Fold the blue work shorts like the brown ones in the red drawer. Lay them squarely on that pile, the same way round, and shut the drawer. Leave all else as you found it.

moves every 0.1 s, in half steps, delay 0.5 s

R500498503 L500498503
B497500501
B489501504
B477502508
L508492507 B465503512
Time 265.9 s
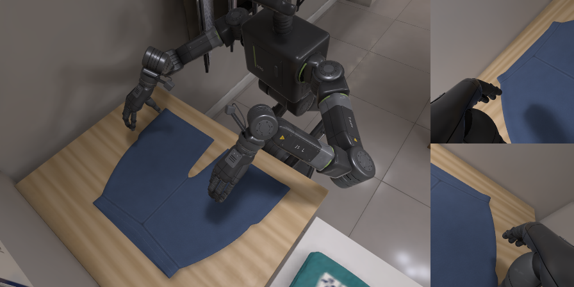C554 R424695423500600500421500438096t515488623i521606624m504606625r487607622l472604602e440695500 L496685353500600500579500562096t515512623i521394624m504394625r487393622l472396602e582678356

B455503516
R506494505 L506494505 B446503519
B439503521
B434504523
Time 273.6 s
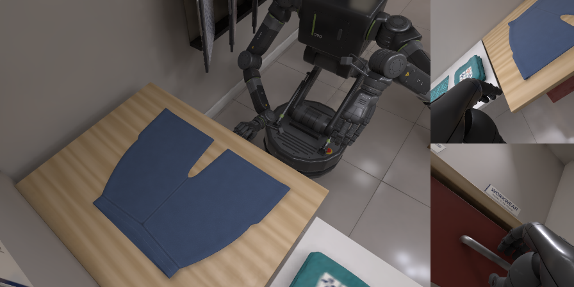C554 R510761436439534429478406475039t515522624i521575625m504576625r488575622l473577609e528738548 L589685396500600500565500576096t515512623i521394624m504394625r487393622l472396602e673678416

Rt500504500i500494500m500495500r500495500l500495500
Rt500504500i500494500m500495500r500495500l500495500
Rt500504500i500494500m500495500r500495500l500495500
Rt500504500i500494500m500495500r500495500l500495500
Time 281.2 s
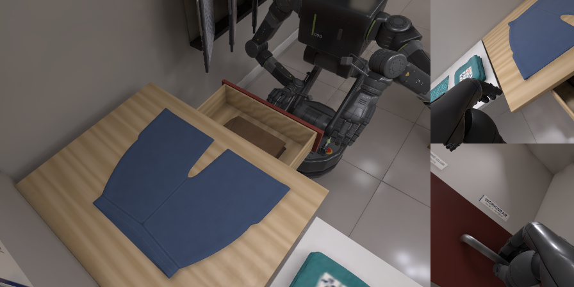C554 R554761487438534430479406473000t515539623i518553625m504553624r488557621l472554610e540745586 L589685396500600500565500576096t515512623i521394624m504394625r487393622l472396602e673678416

R508498514
R508498514
R509498515
R509498515
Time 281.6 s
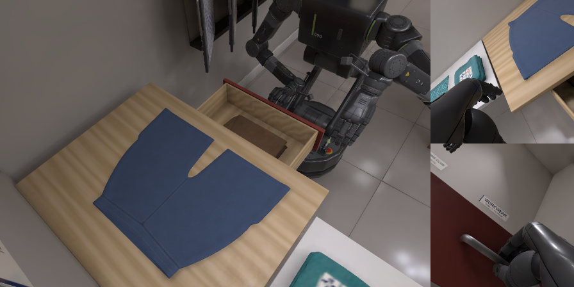C554 R555761489438534430479406473000t515539623i518553625m504553624r488557621l472554610e541745587 L589685396500600500565500576096t515512623i521394624m504394625r487393622l472396602e673678416

R509498515
R508498514
R508498514
R508498514
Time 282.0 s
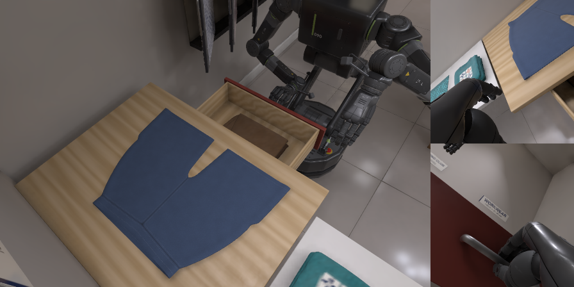C554 R557761491438534430479406473000t515539624i518553625m504553624r488557621l472554610e542745588 L589685396500600500565500576096t515512623i521394624m504394625r487393622l472396602e673678416

R509498515
R509498515
R509498515
R508498514
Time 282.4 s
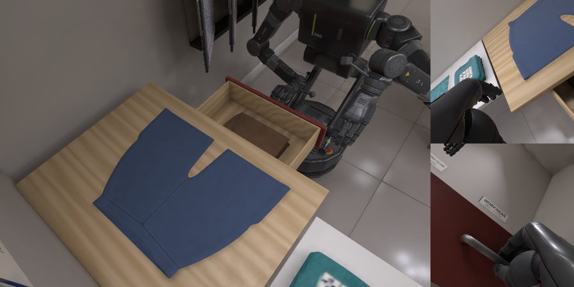C554 R558761493438534430479406473000t515539624i518553625m504553624r488557621l472554610e543745589 L589685396500600500565500576096t515512623i521394624m504394625r487393622l472396602e673678416

R508498514
R508498514
R509498515
R509498515e497498502
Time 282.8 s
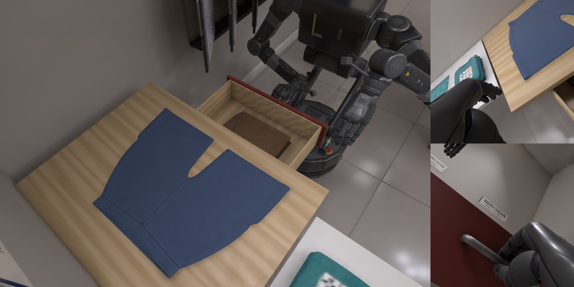C554 R560761494438534430479406473000t515539623i518553625m504553624r488557621l472554610e543745590 L589685396500600500565500576096t515512623i521394624m504394625r487393622l472396602e673678416

R509498515
R508498514
R508498514
R509498515
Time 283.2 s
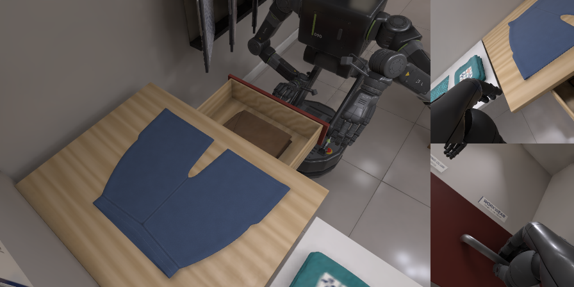C554 R561761496438534430479406473000t515539623i518553625m504553624r488557621l472554610e544745591 L589685396500600500565500576096t515512623i521394624m504394625r487393622l472396602e673678416

R509498515
R509498515
R508498514
R508498514
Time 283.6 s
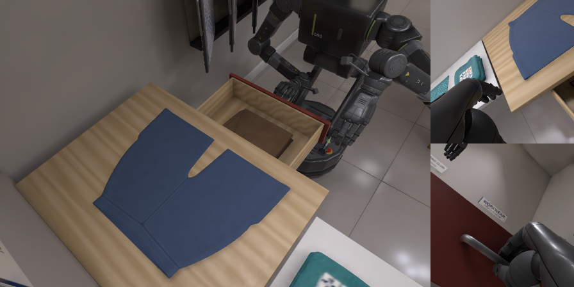C554 R563761498438534430479406473000t515539623i518553625m504553624r488557621l472554610e544745592 L589685396500600500565500576096t515512623i521394624m504394625r487393622l472396602e673678416

R508498514
R509498515
R509498515
R509498515
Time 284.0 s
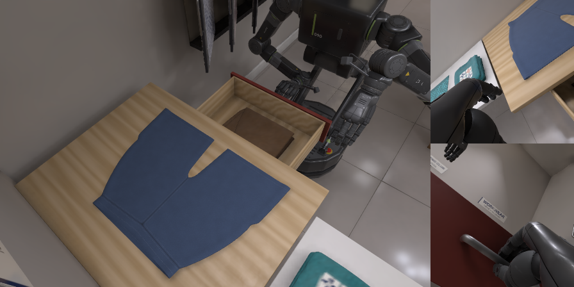C554 R565761500438534430479406473000t515539623i518553625m504553624r488557621l472554610e545745593 L589685396500600500565500576096t515512623i521394624m504394625r487393622l472396602e673678416

R508498514
R508498514
R508498514
R509498515
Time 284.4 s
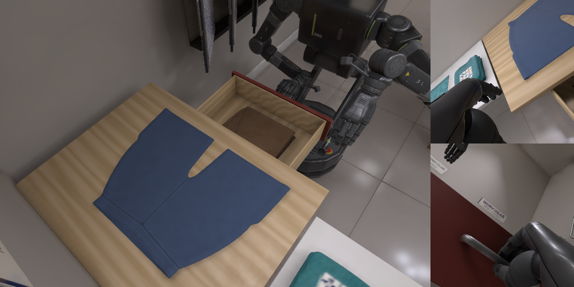C554 R567761502438534430479406473000t515539623i518553625m504553624r488557621l472554610e546744594 L589685396500600500565500576096t515512623i521394624m504394625r487393622l472396602e673678416

R509498515
R509498515
R508498514
R508498514
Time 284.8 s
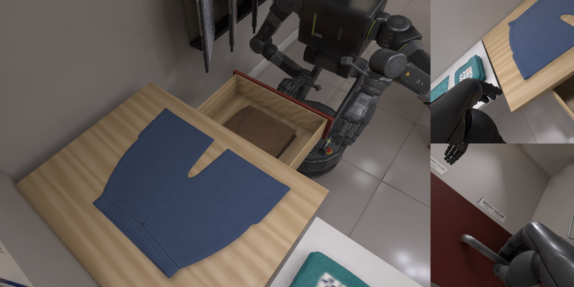C554 R568761504438534430479406473000t515539624i518553625m504553624r488557621l472554610e547744595 L589685396500600500565500576096t515512623i521394624m504394625r487393622l472396602e673678416

R508498514
R508498514
R508498514
R507498512
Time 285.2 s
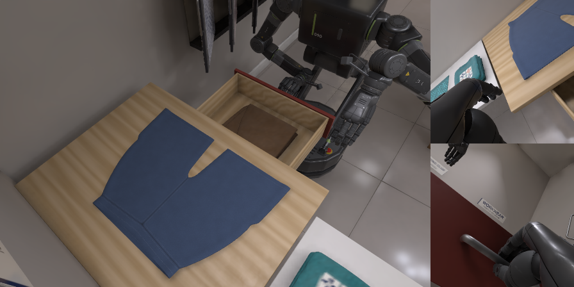C554 R570761506438534430479406473000t515539623i518553625m504553624r488557621l472554610e548744596 L589685396500600500565500576096t515512623i521394624m504394625r487393622l472396602e673678416

hold
R500498507
hold
hold
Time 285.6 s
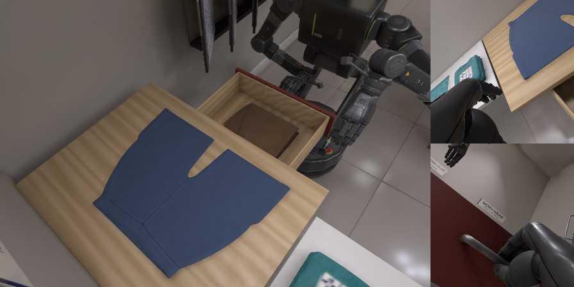C554 R571761508438534430479406473000t515539624i518553625m504553624r488557621l472554610e549744597 L589685396500600500565500576096t515512623i521394624m504394625r487393622l472396602e673678416

R497498502
R491498495
R482498483
R472498471
R461498459
R455496451t504526488i501487494l500497499
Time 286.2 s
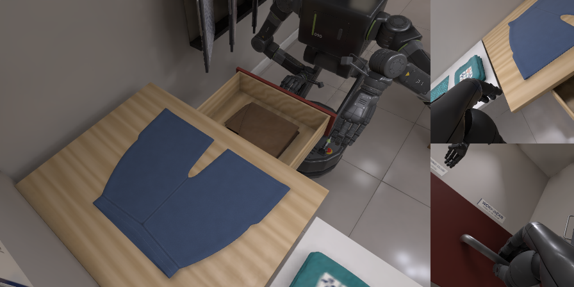C554 R572761508438534430479406473000t515539624i518553625m504553624r488557621l472554610e549744597 L590685396500600500565500576096t515512623i521394624m504394625r487393622l472396602e673678416

R451494447i501488495
R449494443
R449494443
R450494445500500500500l500499500
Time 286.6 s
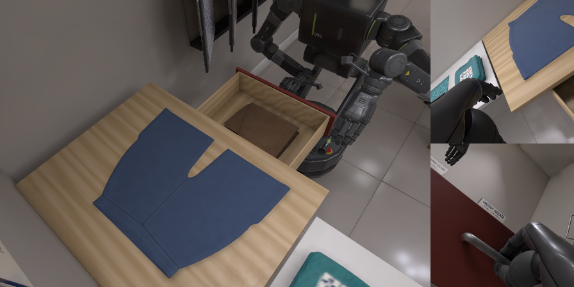C554 R569762505438534430479406473000t514541623i518550624m504549622r488554620l473552609e548744596 L590685396500600500565500576096t515512623i521394624m504394625r487393622l472396602e673678416

R450494445
R452494444
R450494442
R452494444
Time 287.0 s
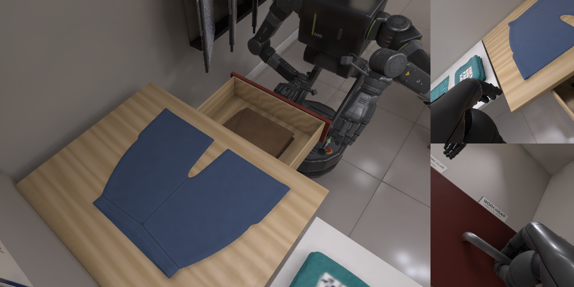C554 R560762495438534429478406474000t514541623i517549624m504549622r488554620l473551609e544745591 L590685396500600500565500576096t515512623i521394624m504394625r487393622l472396602e673678416

R452494444
R453494445m500498499
R453492445
R453492445
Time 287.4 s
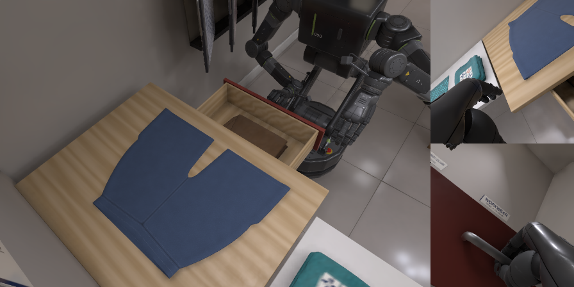C554 R550762483438534429479406474000t514541623i517550624m504549622r488554620l473550609e540745584 L589685396500600500565500576096t515512623i521394624m504394625r487393622l472396602e673678416

R453494445
R452494444
R453492445
R453492445
